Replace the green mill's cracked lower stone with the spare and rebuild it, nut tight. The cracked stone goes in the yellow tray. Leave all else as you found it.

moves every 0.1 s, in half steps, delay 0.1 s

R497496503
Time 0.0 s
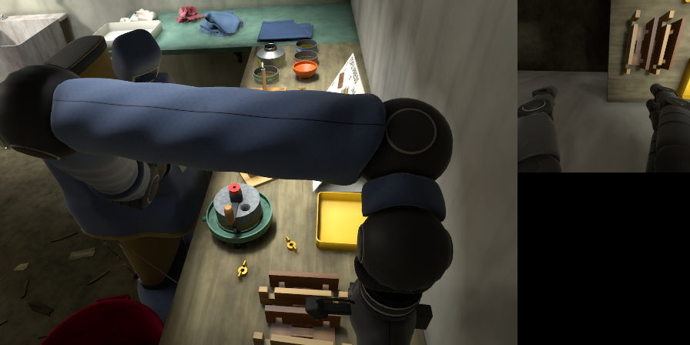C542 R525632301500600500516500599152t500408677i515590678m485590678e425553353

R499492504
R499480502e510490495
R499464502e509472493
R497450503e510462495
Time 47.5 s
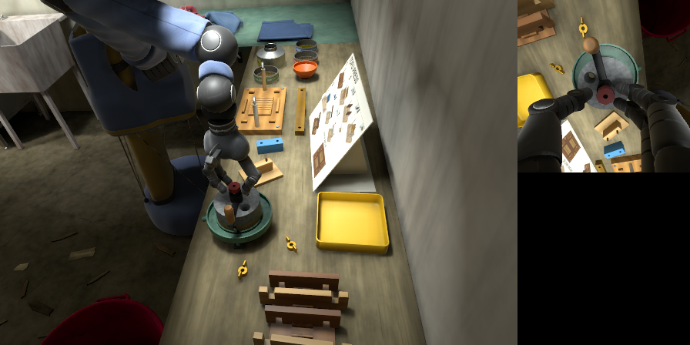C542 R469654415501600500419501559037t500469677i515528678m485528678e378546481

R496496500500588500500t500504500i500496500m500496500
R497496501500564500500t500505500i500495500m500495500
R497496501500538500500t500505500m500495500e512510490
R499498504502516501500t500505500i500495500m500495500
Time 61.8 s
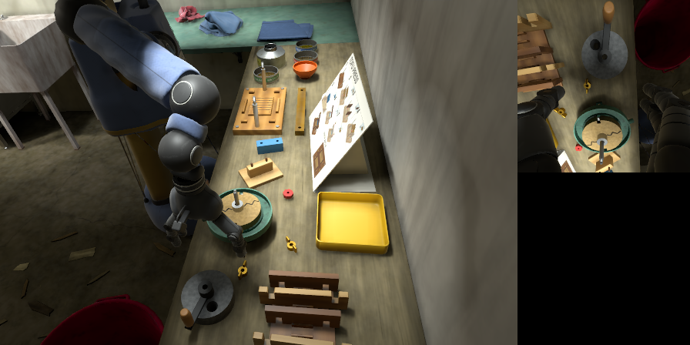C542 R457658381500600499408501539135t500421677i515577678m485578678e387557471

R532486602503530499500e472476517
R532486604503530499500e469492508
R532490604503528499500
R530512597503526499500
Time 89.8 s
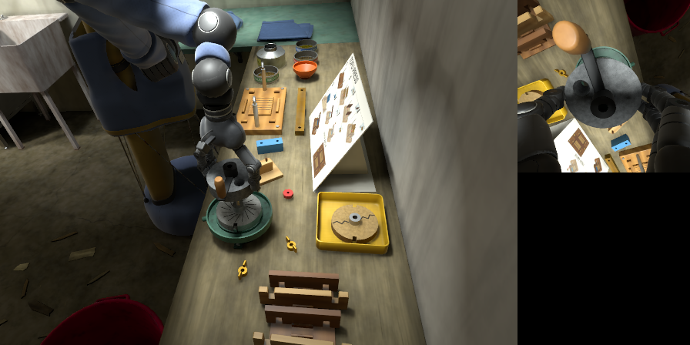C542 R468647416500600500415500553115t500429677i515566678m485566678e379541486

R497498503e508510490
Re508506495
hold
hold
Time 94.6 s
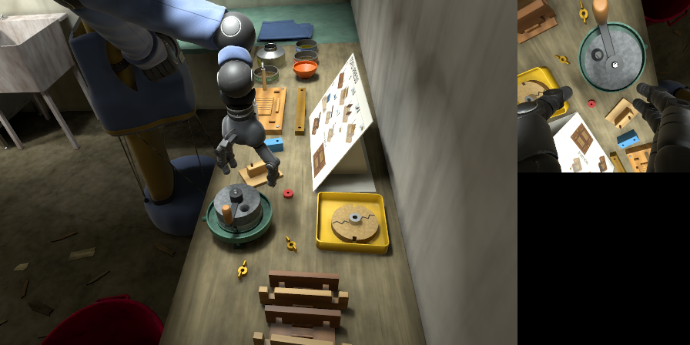C542 R483653427500600499416500554105t500435676i515563678m485561678e387544483

R576540558501502498500t500505500i500488500m500488500
R571546556t500508500i500488500m500488500
R564554552501502498500t500509500i500488500m500488500
R549566540t500509500i500488500m500488500
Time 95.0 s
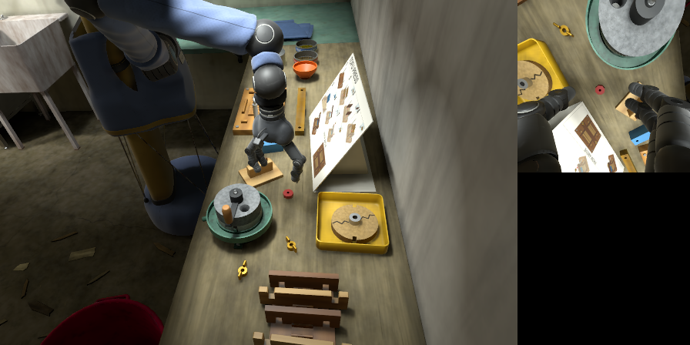C542 R498662437500600499417500555086t500441676i515550678m485548678e395548479

R531574526t500508500i500488500m500488500
R514562514t500511500i500495500m500495500
R502540505t500512500i500495500m500495500
R499518504t500512500i500496500
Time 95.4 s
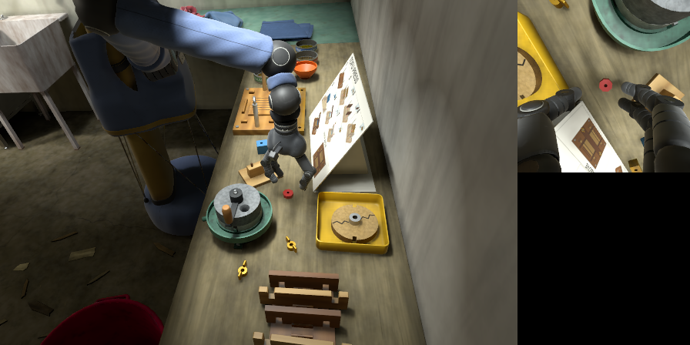C542 R505678442500600500417500556061t500455677i515539678m485537678e402557472

R499504504t500501500i500497500m500497500
Rt500510498i500488498m500490498
R497496501t500504500i500498500m500499500
Rt500511498i500493498m500494498
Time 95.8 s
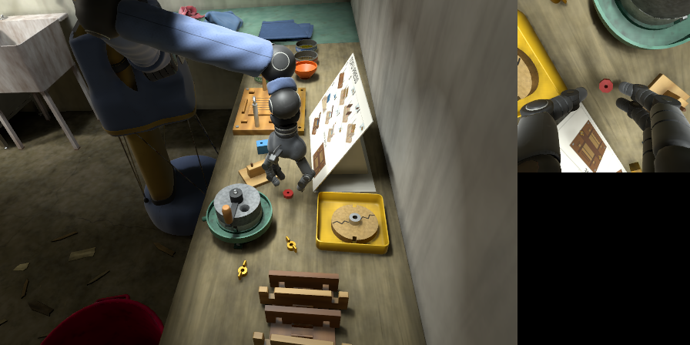C542 R505679442500600500417500555044t500464676i515530677m485530677e401558472

Rt500500501i500504501m500504501
hold
hold
R496510505500502500500t500501500i500499500m500499500
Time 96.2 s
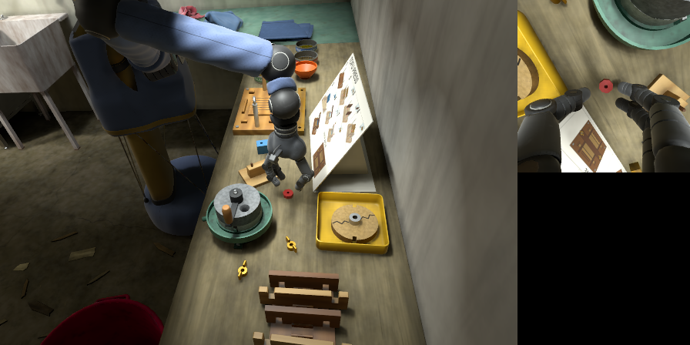C542 R505679442500600500417500555046t500465676i515534678m485533678e401558472

R493526506t500505499i500496499m500496499
R494538504t500502500i500498500m500498500
R497540503t500505499i500496499m500496499
R497534501t500499500i500501500m500501500
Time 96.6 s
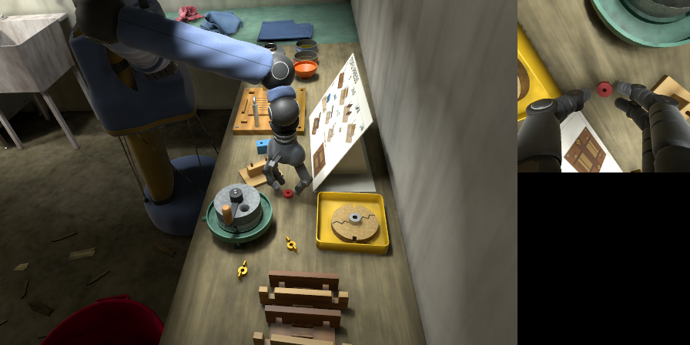C542 R504687443500600500417500556040t500468676i515531678m485531678e402562469

R497522501t500503500i500497500m500497500
R499510504t500510501i500489501m500489501
R499502504
R497498501t500501500i500499500m500499500
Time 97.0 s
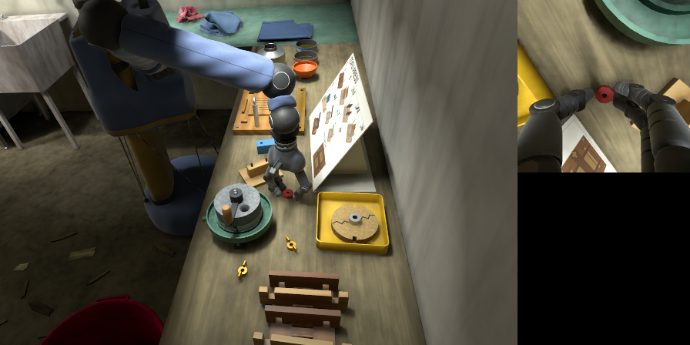C542 R504691443500600500417500556024t500476677i515523679m485523678e402564468

Rt500505498i500496498m500496498
Rt500508497i500494498m500494498
Rt500511497i500491498m500492498
hold
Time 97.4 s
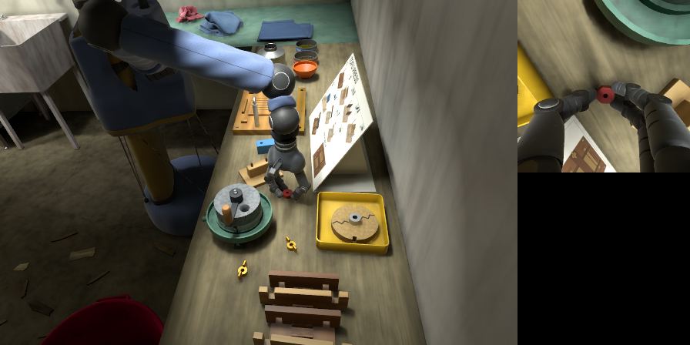C542 R504691443500600500417500556021t500478676i515522678m485521678e402564468

Rm500493498
hold
R497492501
R497486501
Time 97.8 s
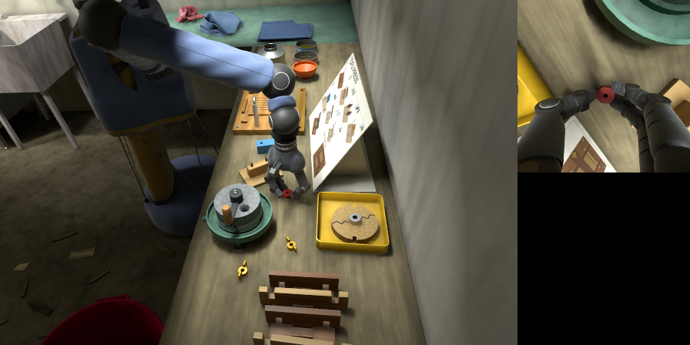C542 R504691443500600500417500556020t500478676i515521678m485521678e402564468

R499476502500496500500
R497468501500492500500
R494456500500490500500
R491446497500486500500
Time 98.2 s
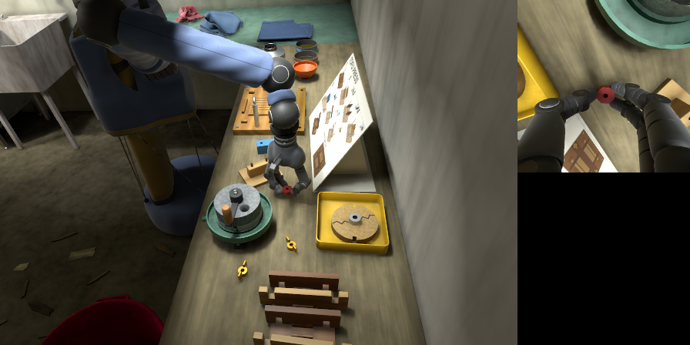C542 R504685443500600500415500552020t500478676i515521678m485521678e401560470

R484434492500482500500
R479426488500480500500
R471420481500476500500
R463422473500474500500
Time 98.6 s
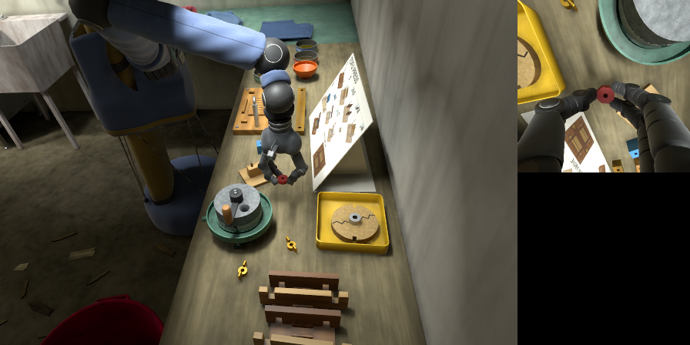C542 R499669439500600500407500538020t500478676i515521678m485521678e397550477

R454424468500474500500
R448426463500474500500
R441430457500472500500e477476521
R438440455499472502500e474490507
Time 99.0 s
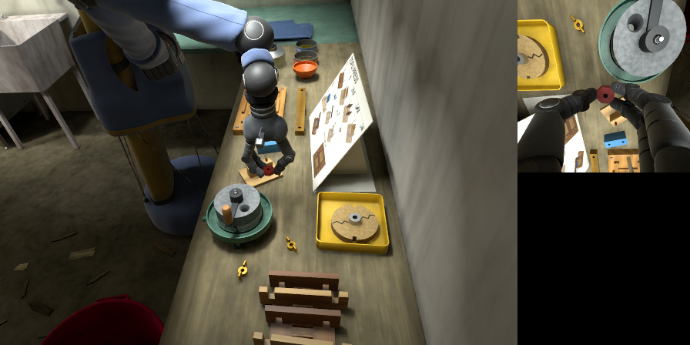C542 R489654431501600500402501518020t500478676i515521678m485521678e390542485

R438456453499476502500e477500500
R441470457499478502500e476510489
R448484463499480502500e483512489
R455494471499482502500
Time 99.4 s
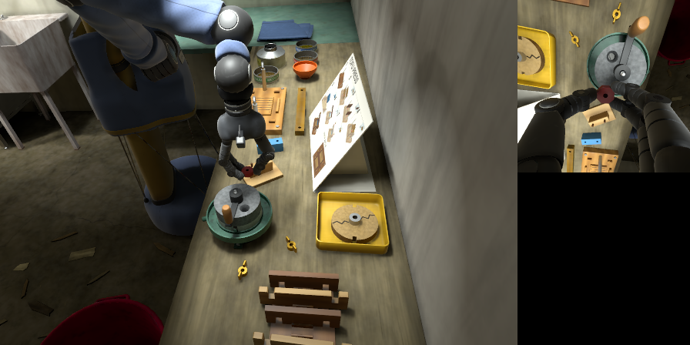C542 R476647421501600500400501500020t500478676i515521678m485521678e382542484

R464502476499486502500
R473508481500490500500
R481516489498492499500
R487518495
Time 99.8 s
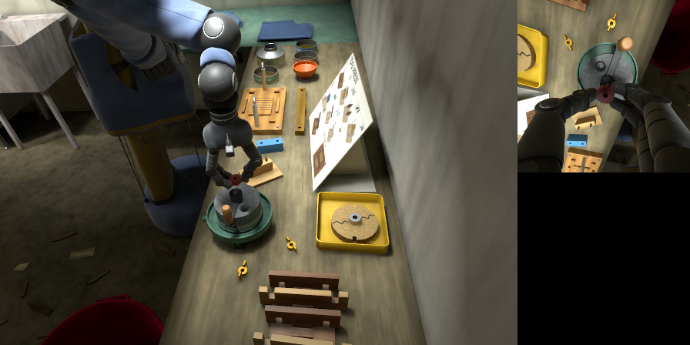C542 R470650416501600500400501491020t500478676i515521678m485521678e380542484

R494512500
R497506501
R499502502
hold
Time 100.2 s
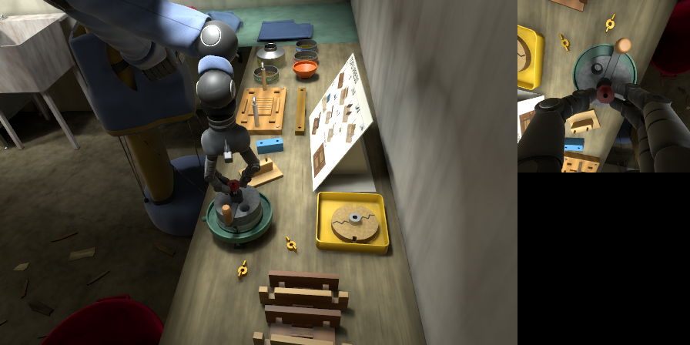C542 R469652416500600500400500491020t500478676i515521678m485521678e379543483

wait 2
R499502502
R499506502
R499506502
R499504504
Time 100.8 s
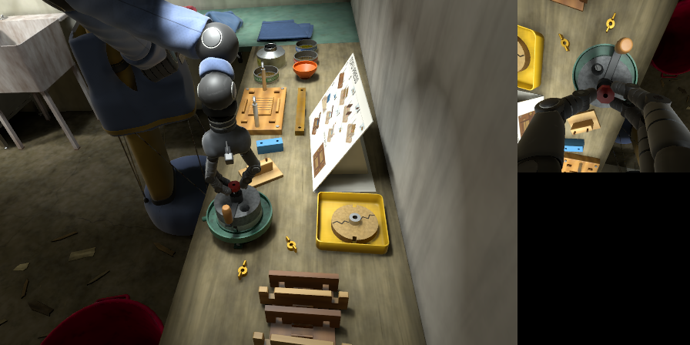C542 R470653416500600500400500491020t500478676i515521678m485521678e379544483

R499502504
R497502501
hold
R499502504
hold
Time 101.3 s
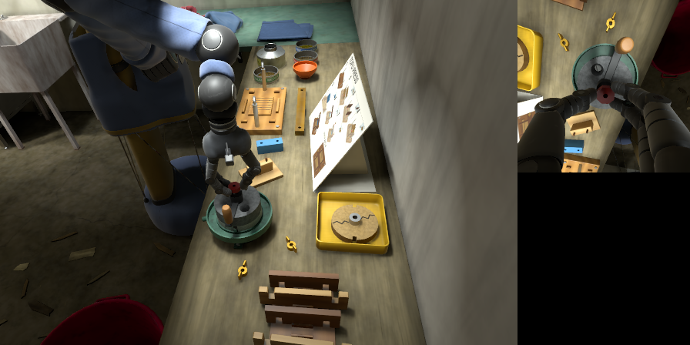C542 R470654416500600499400500491020t500479676i515521678m485521677e379544483

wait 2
R499502502500544500500
R497502501502588501500
R497502501503600499500
R499502504501600498500
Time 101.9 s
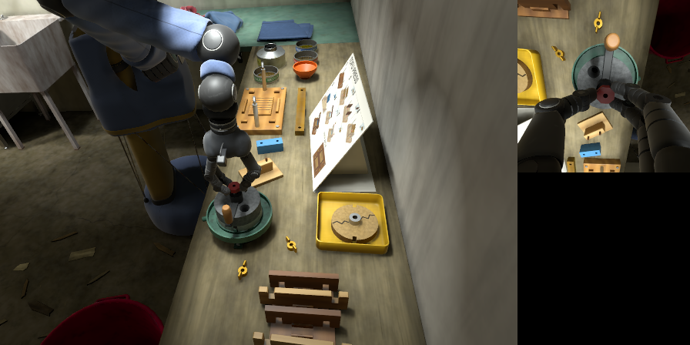C542 R469654416500600500403500523020t500478676i515521678m485520677e378547480

R499502504500600500500
R499502504500600500500
R499502504500600500500
R500502504502600501500
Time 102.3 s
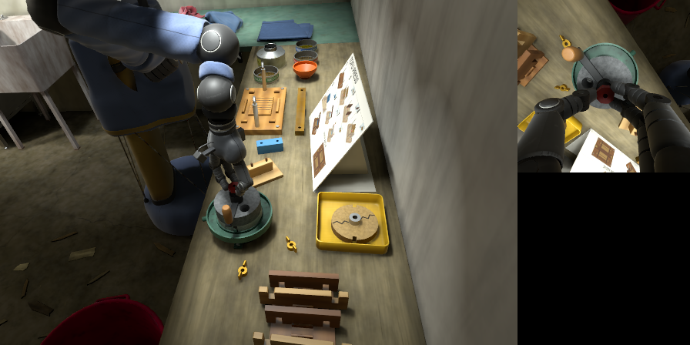C542 R469654416501600499454501589020t500478676i515521678m485520677e373557472

R500502504502594501500
R500502504500588500500i500494498m500496499e505518487
R500502504500584500500e508506496
R500502504501584498500
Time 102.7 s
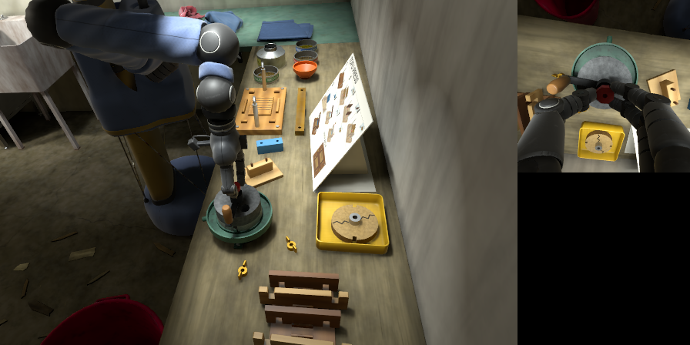C542 R469654415500600499522501598020t500478676i515520677m485520677e373560470

R500502504503584499500e508506495
R500502504502584501500e513498499
R502502505500584500500
R502502505501584498500e508506495
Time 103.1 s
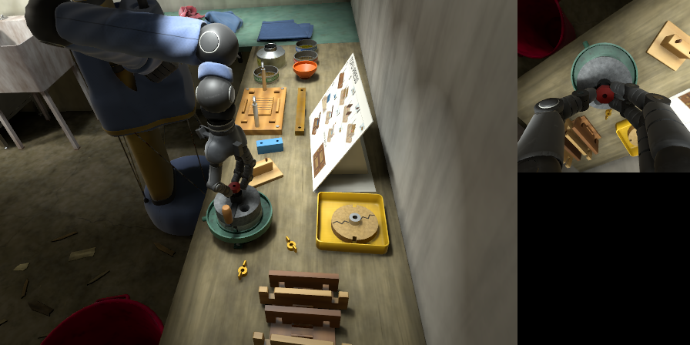C542 R469654416500600500576500565020t500477676i515520677m485519677e372561470

R502502505501584498500e513498500
R502500505500582500500
R503500503501582498500e507516488
R503502503501584498500e510500497
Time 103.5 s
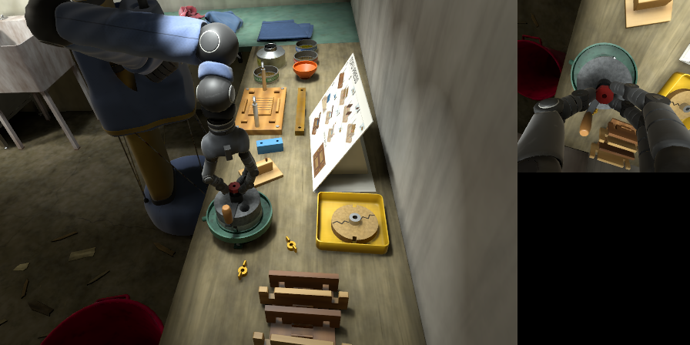C542 R469654416500600500600500508020t500477676i515519677m485519677e372560470

R502500505500584500500
R503500503500584500500e509510493
R503502503501584498500e510502497
R503500503501584498500
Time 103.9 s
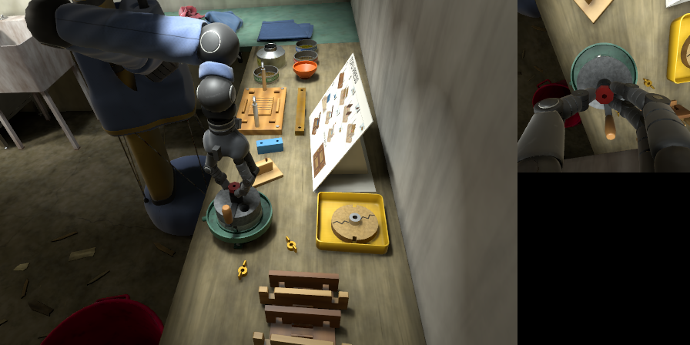C542 R469654416500600500585500447020t500477676i515519677m485519677e373559471

R503500503501584498500e504520484
R504502501501586498500e510502497
R503500503500592500500
R503500503500588500500e506522485
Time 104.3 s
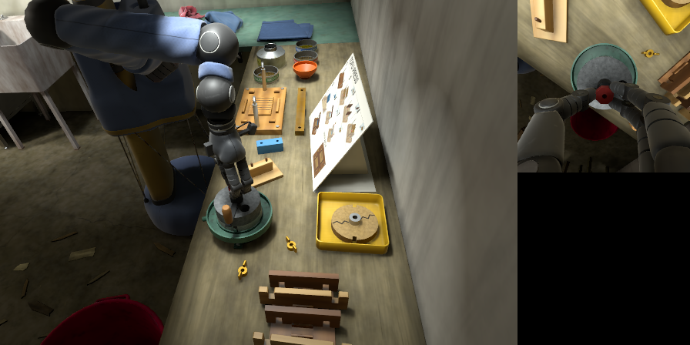C542 R469655416500600500543500410020t500477676i515519677m485519677e372560470

R504502501501558498500e505512491
R502500501500528500500
Re509500499
hold
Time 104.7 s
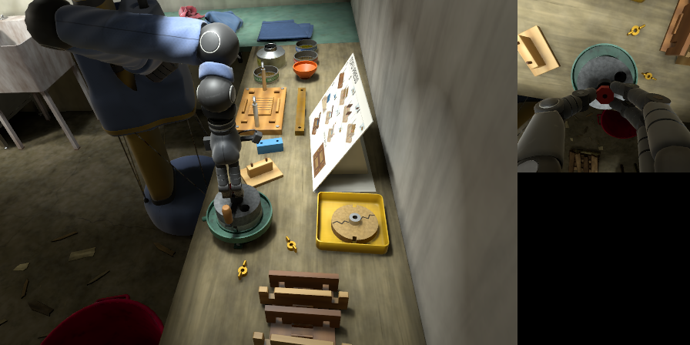C542 R469655416500600500498500400020t500478676i515520677m485520677e373561469

hold
Rt500507498i500497499m500497499e507494503
R502498501t500502500i500499500m500499500e510488508
Rt500499500i500501500m500501500e510488508
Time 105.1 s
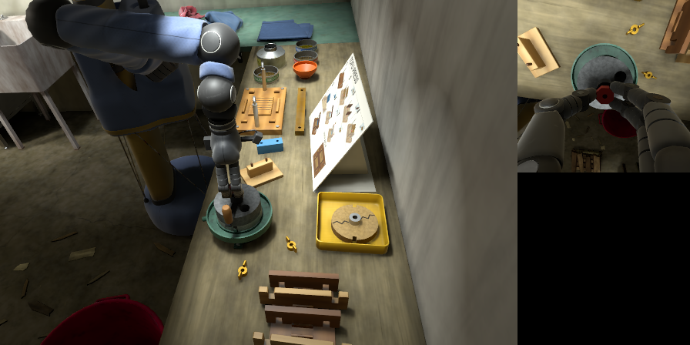C542 R469655416500600500498500400020t500478676i515520677m485520677e373561470

R501498503500494500500t500498500i500502500m500503500e509492505
R500498500501464498500t500497500i500504500m500504500e513476516
R499496502498434499500t500496500i500505500m500505500
R497494503498416499500t500495499i500506500m500506500
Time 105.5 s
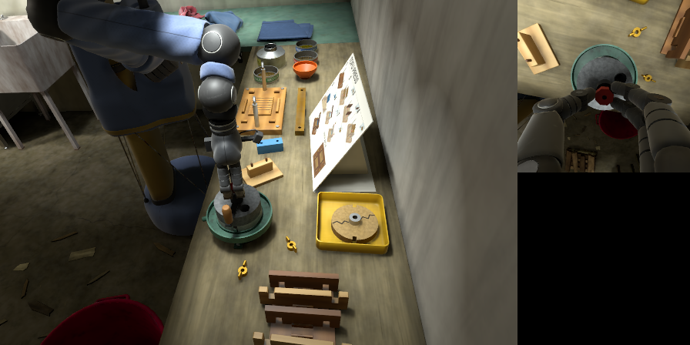C542 R469655416500600500517500401027t500474677i515523677m485523678e375553475

R495496502500408500500m500504500e518474520
R496496500500406500500t500498500
R497496501500410500500e515488510
R496496500500414500500i500501501
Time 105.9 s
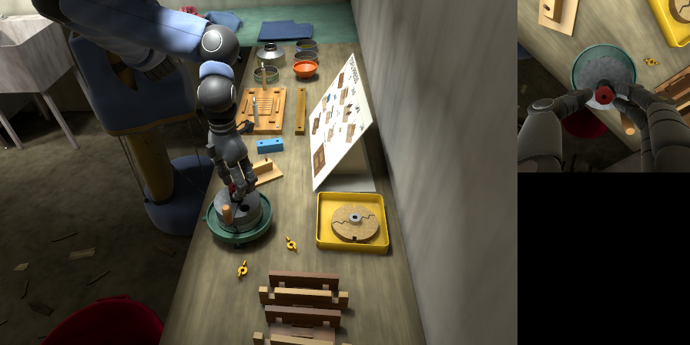C542 R469655416500600500571500429035t500470676i515527677m485528678e377548479

R496498499500412500500
R498496499500404500500
R497496501500400500500e529470526
R498498499499398497500
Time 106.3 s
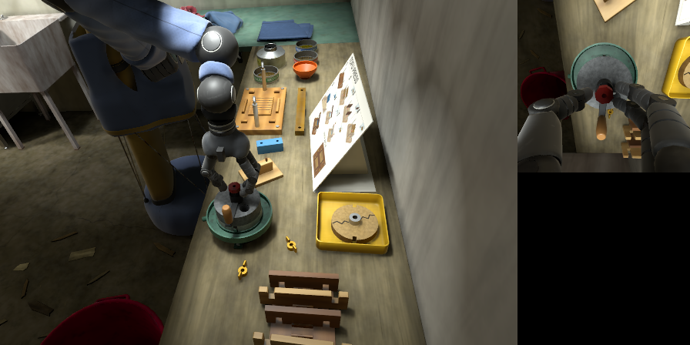C542 R469654416500600500600500501036t500470676i515529678m485528678e382541486

R498496499499396497500
R498496499500394500500e542472531
R498496499500392500500
R499496502498392499500
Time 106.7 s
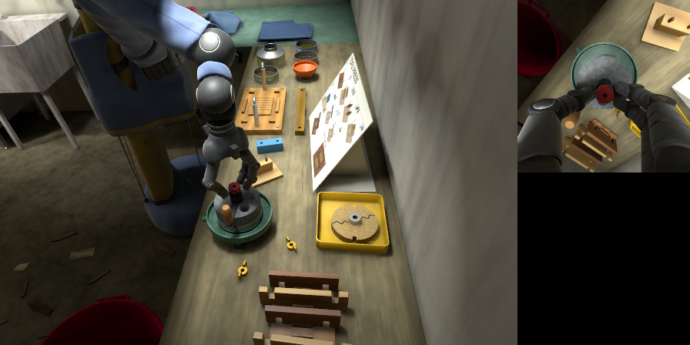C542 R469654415500600500568500574036t500470676i515529678m485528678e388533494

R499496502498392499500
R499496502500392500500e548478531
R500496500500396500500
R499498502499402497500e526494510
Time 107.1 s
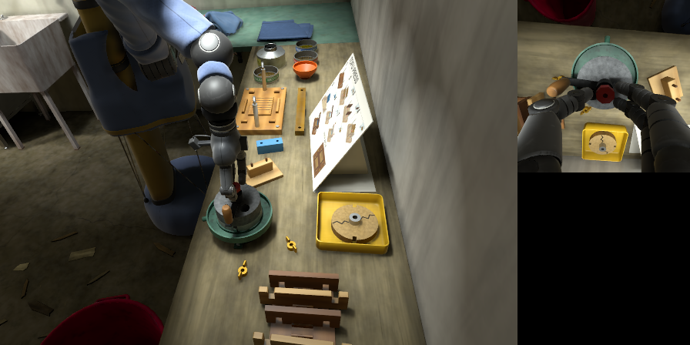C542 R469654415499600500491500600036t500470676i515529678m485528678e398527502

R497496501499404497500e506504496
R497496501500406500500e502508488
R499496504500406500500e504510489
R500498504500406500500e503508491
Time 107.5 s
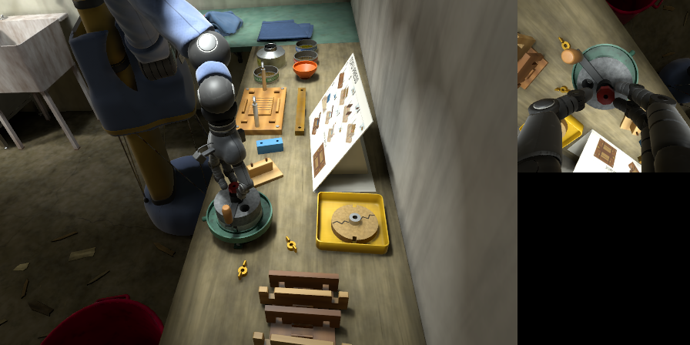C542 R469654415500600500433500574036t500470676i515529678m485528678e398526503

R499496504500408500500e503508491
R497496503500406500500e502508490
R497496503500406500500e502508490
R497496503500406500500e502508490
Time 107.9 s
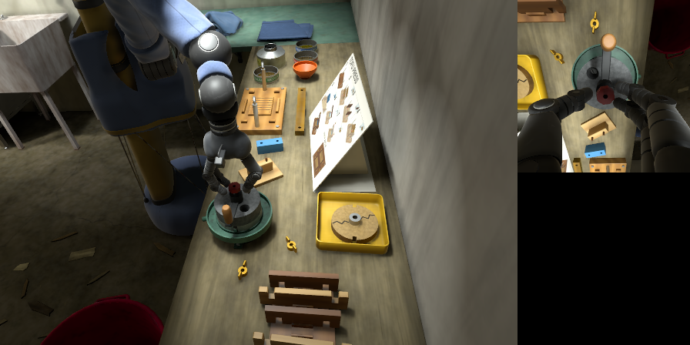C542 R469654416500600500401500511036t500470676i515529678m485528678e398526503

R497496503500406500500e502508490
R497498503500410500500t500503500i500496499m500497500e502508490
R497498503500432500500t500505500i500494499m500496500e503506491
R497496503500460500500i500494500m500496500
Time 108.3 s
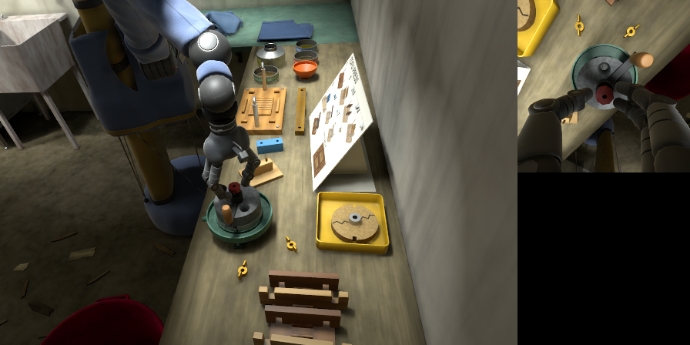C542 R469654416500600500422500438033t500471676i515527678m485527678e397526503

R497496503500482500500t500505500i500496500m500496500
Rt500505500i500496500m500496500e500510487
Ri500496500m500496500
Rt500501500i500499500m500501500
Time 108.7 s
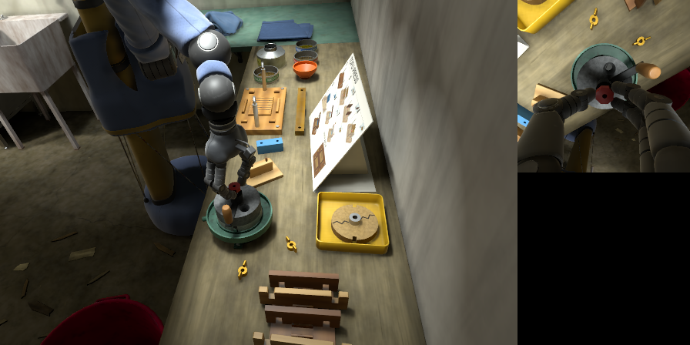C542 R469654416500600500430500428024t500476677i515522678m485523678e397526503

Rt500504498i500497499m500498499
Rt500508497i500495498m500496498
R497498501500506500500t500509497m500494499
R497496501500540500500m500495499
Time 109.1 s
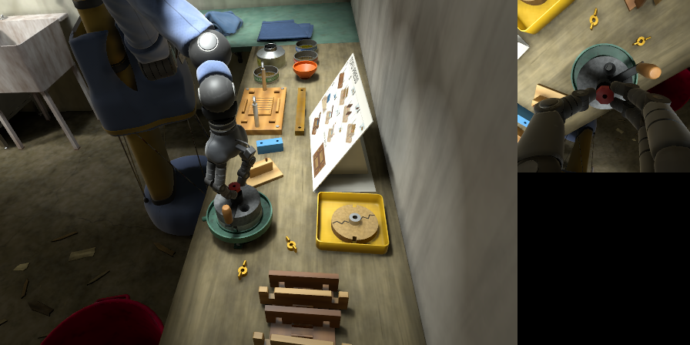C542 R469654416500600500430500429021t500477676i515520678m485521677e397526503

R497496501500578500500
R497496501500596500500t500509497i500494498m500495498
R497496501500602500500t500510496i500493498m500494498
R497496501500602500500t500511496i500492498m500494498
